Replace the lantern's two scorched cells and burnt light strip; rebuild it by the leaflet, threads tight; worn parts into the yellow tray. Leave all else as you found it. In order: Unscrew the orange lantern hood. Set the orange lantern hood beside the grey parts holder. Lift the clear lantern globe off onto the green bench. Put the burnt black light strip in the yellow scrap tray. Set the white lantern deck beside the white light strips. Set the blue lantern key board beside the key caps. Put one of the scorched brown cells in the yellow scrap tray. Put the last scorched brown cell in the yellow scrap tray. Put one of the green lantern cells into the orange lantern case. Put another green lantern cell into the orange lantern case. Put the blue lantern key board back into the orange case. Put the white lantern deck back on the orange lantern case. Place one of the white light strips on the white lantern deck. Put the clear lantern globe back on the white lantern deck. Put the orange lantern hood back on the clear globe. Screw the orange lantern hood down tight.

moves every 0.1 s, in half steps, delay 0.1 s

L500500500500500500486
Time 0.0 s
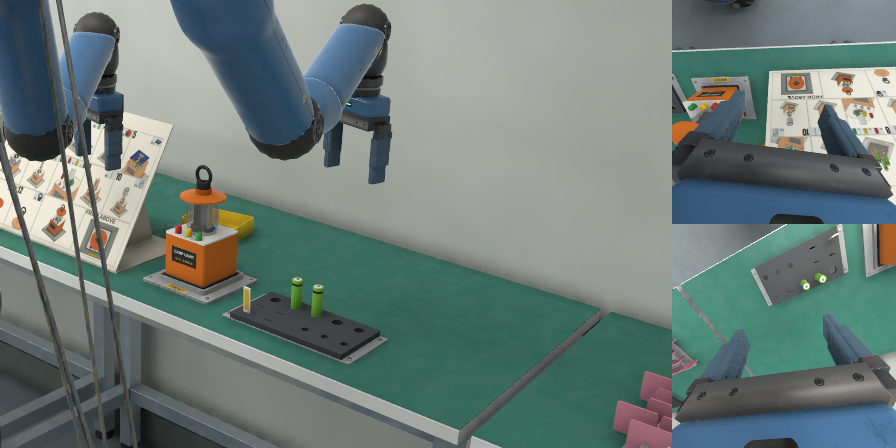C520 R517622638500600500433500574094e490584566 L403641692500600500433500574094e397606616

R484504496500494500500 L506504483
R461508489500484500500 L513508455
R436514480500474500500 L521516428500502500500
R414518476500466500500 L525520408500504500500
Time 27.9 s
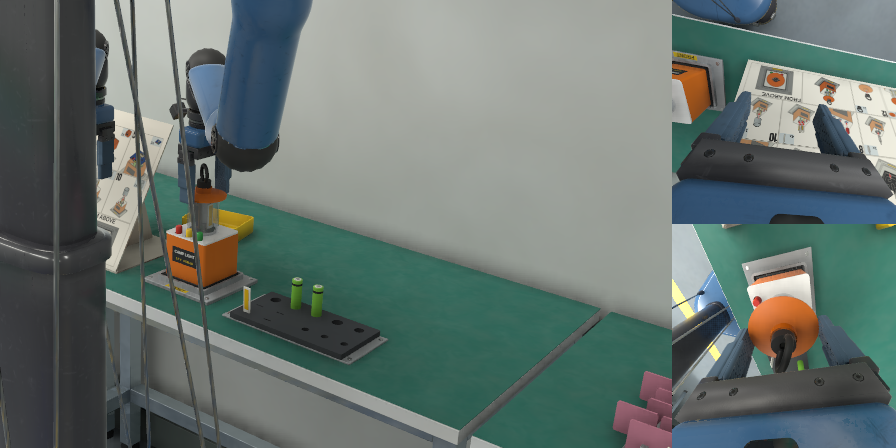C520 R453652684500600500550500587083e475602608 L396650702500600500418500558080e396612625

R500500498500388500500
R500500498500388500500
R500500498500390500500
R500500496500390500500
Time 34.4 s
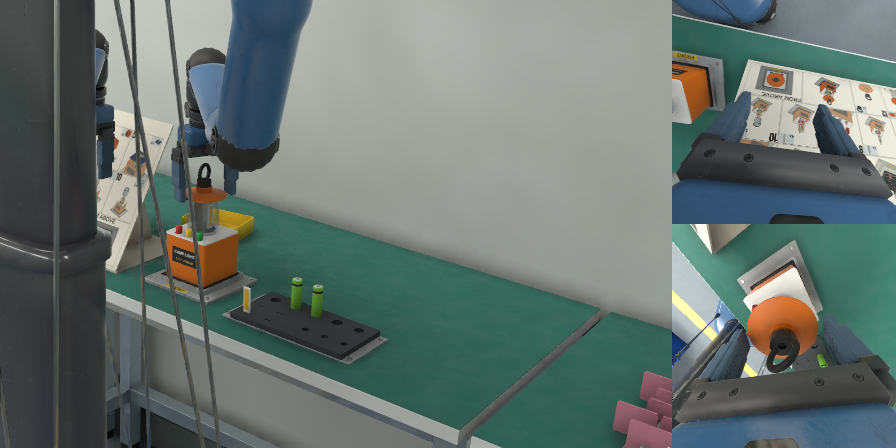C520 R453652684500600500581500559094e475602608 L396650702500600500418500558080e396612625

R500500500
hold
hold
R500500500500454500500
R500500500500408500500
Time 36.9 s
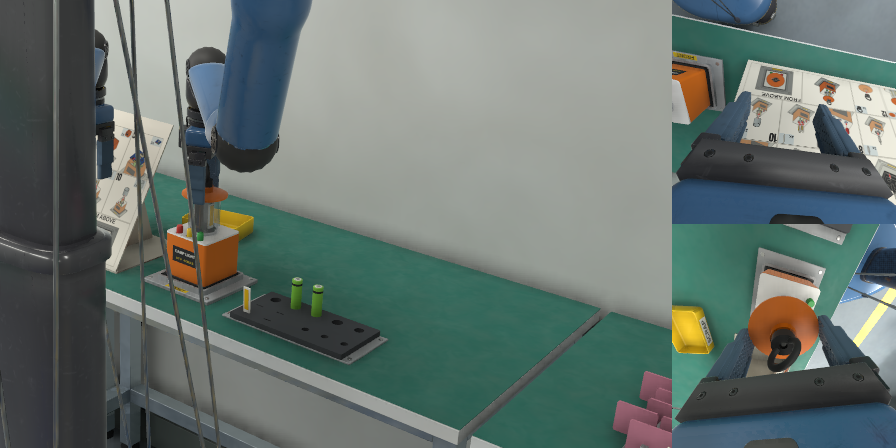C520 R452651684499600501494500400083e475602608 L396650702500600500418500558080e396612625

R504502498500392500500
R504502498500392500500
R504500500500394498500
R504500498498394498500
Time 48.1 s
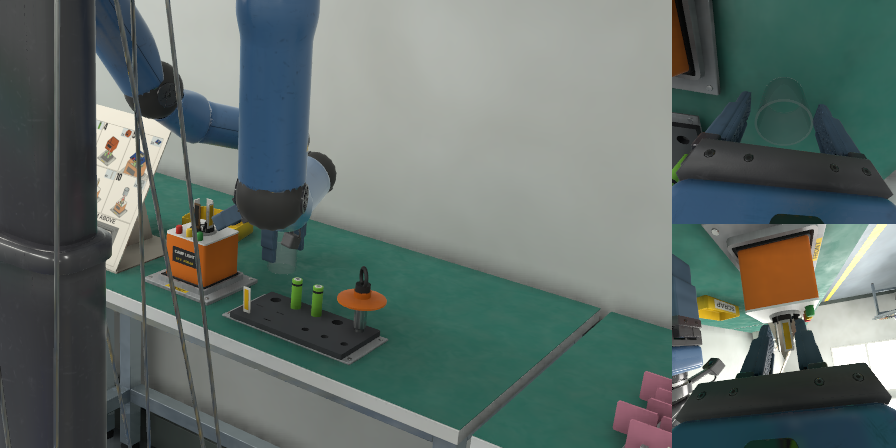C520 R462661678433557547443500418030e487611574 L489687708500600500557500582080e433598660

R470516519 L496422500
R476516513 L490408499
R487516507 L470406500500500500500
R496514502498500500500 L450414500
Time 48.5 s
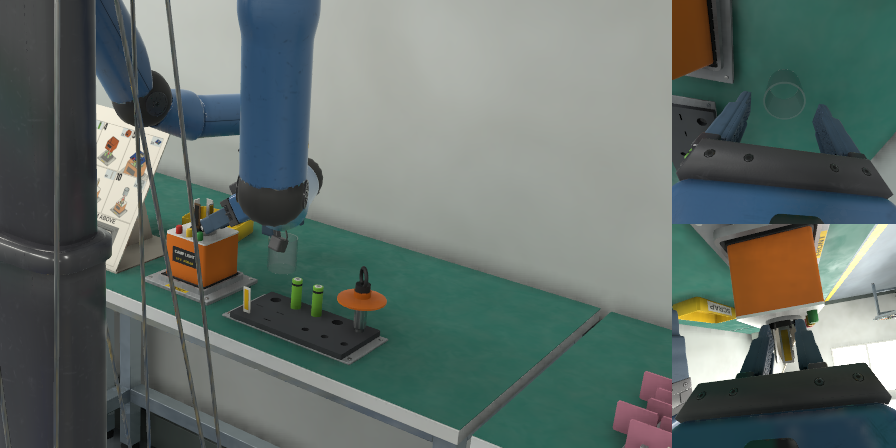C520 R457664682433557547443500418030e487611577 L489674708500600500557500582080e428601656

R500512502 L432428498
R500514500 L420442492
R500516498 L415456474
L417470454498500502460
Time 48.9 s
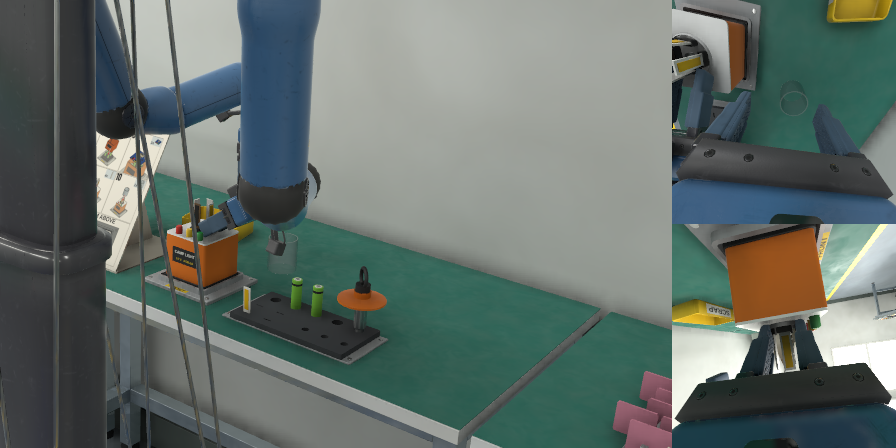C520 R456666683432557547443500418030e487611579 L475655707501600501557499582080e418606651

L427484435498500502460
L439496424500500502460
L443502421
L448504427498500500460
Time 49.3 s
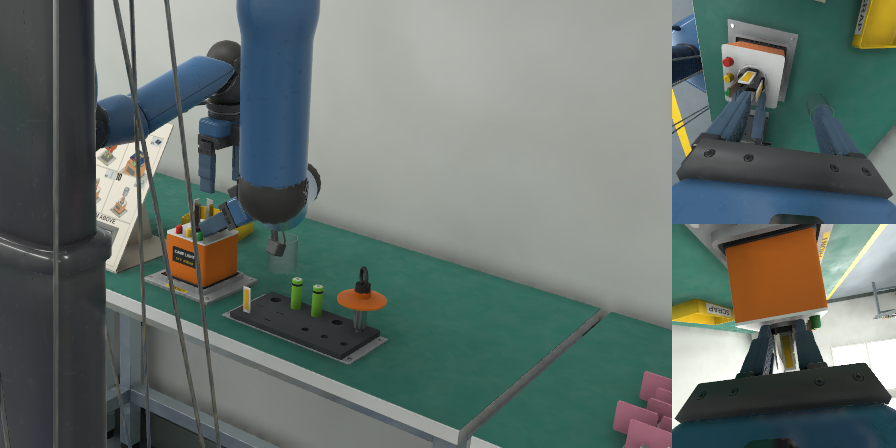C520 R456666683432556547443500418030e487611579 L458650694500600501557499582075e405611637

L464512449498500500460
L479518471498500500466
L491512489
hold
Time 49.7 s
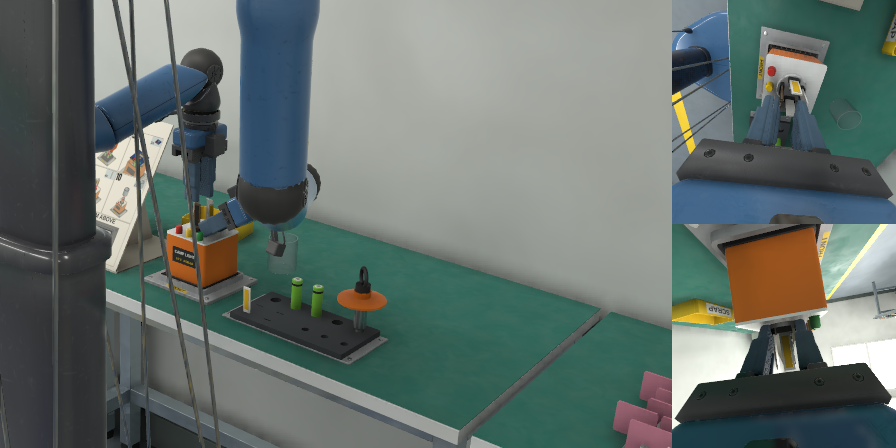C520 R456666683432556547443500418030e487611579 L450652682501600501557499582027e394612627

hold
hold
hold
hold
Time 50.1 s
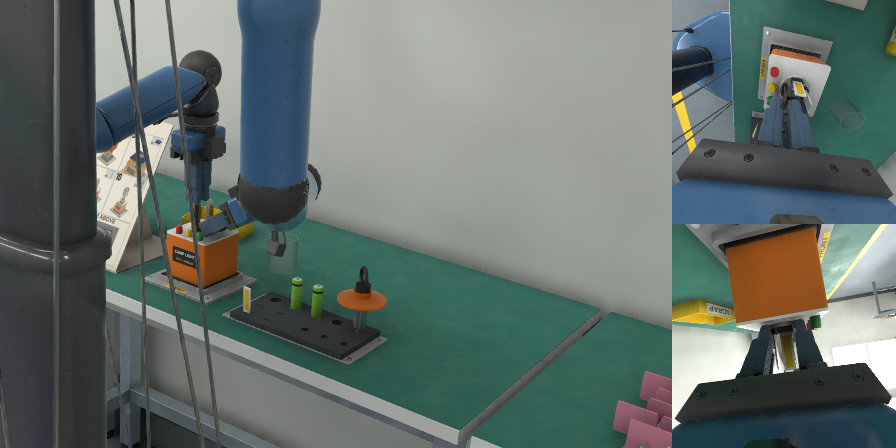C520 R456666683432556547443500418030e487611579 L450653681501600500557500582012e394612626

hold
hold
L502502504
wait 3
L500514502500500502500
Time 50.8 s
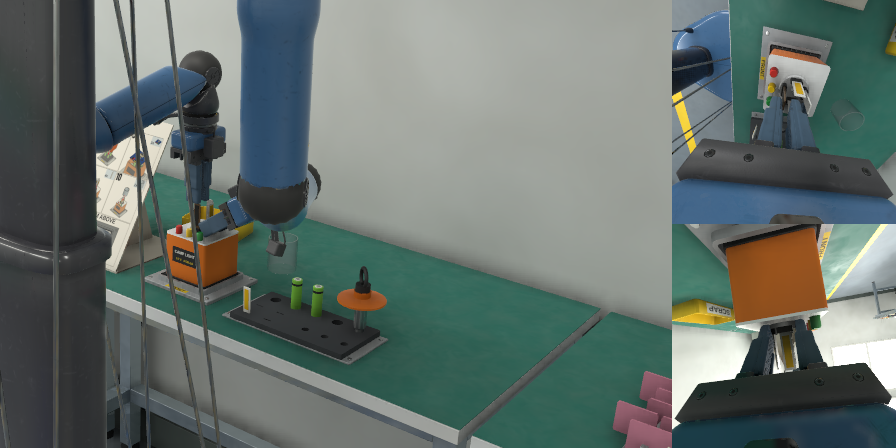C520 R456666683432556547443500418030e487611579 L450653681501600500557500582012e394612627

L500528502
L500530502
L500526502
L500516502
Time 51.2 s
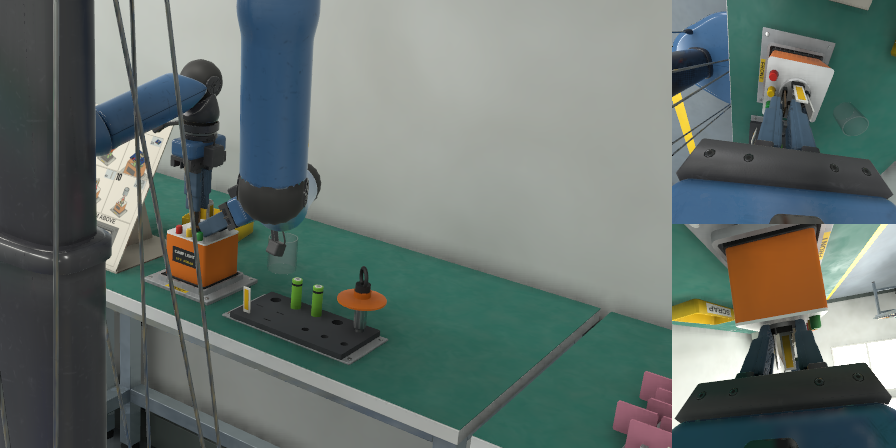C520 R456666683432556547443500418030e487611579 L450657681500600500557500582012e394612626

hold
hold
L500500502500500500488
hold
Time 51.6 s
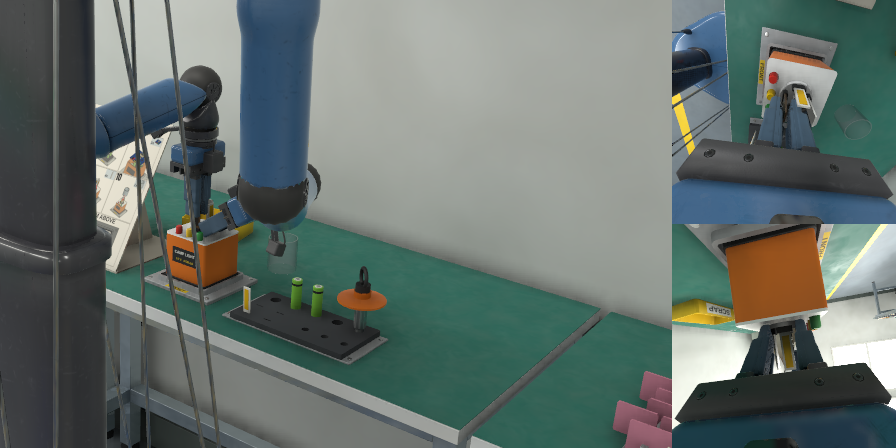C520 R456666683432556547443500418030e487611579 L450659681500600500557500582012e393611626

hold
hold
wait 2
L502496502
L502492502
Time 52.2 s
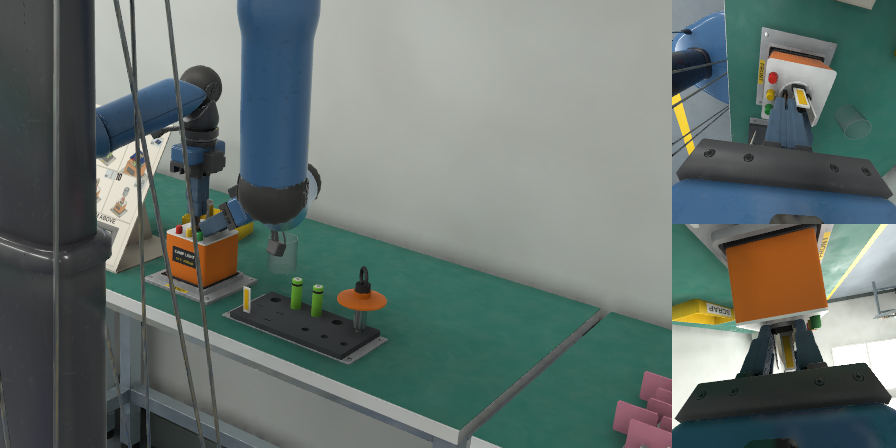C520 R456666683432556547443500418030e487611579 L450659681500600500557500582002e393611626

L500488502
L500488502
L500482502
L502480502
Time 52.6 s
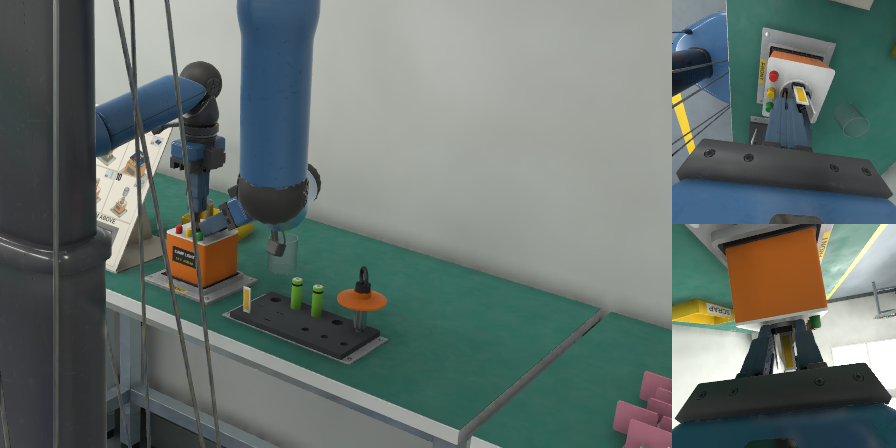C520 R456666683432556547443500418030e487611579 L450657681500600500557500582002e394611626

L502488502
hold
hold
hold
R505498493 L487488505502490502500
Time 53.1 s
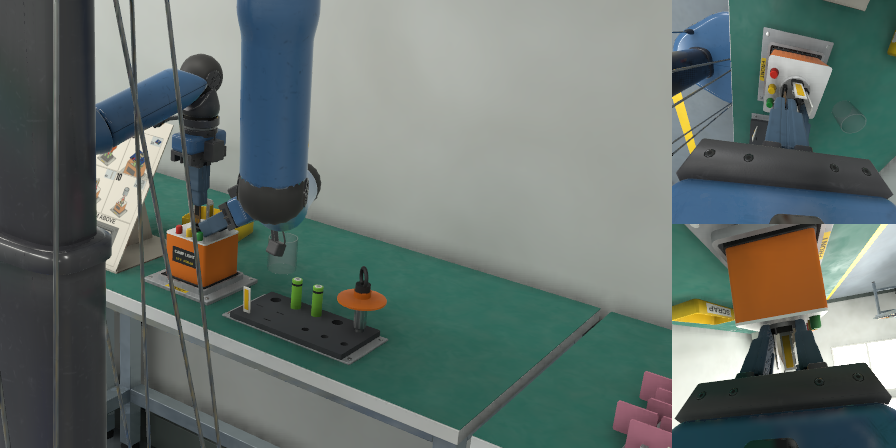C520 R456666683432556547443500418030e487611579 L450654681500600500557500582002e394612627

R514480486 L475478507504480502500
R533460478 L464484512506468503500
R551454464498502500500 L460494515508456503500
R551464462482512500500 L475498523510452503500
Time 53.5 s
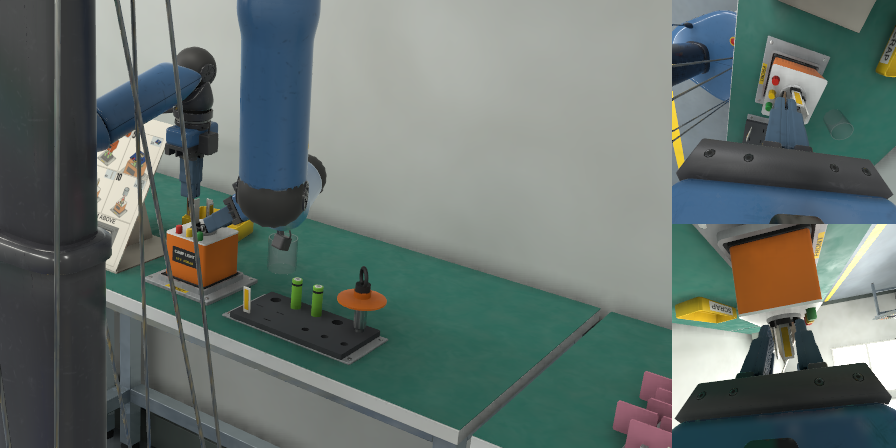C520 R459662680433558547443500418030e487612575 L445651683498600503545499589002e393612625

R542478469462524497530 L498502536512452501500
R537486474446538496500 L517504546512452501500
R537492476436550492500 L526506551512452501500
R539494476435556490500 L530506554512454499500
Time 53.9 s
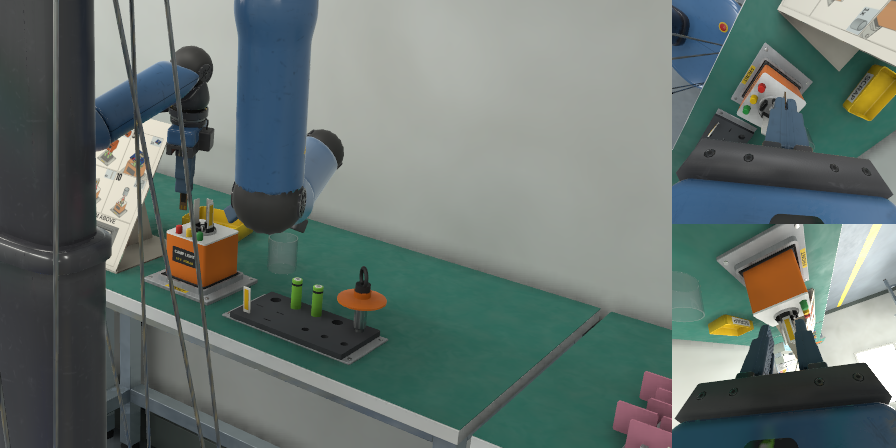C520 R469655672442570542429482432030e487612570 L443651690495599509509491599002e395612627

R539492476439560489500 L528504554512454497500
R538490472443564485500 L528504552513452495500
R538490472448568482500 L528506550513452495500
R540490473453572476500 L528508550513452495500
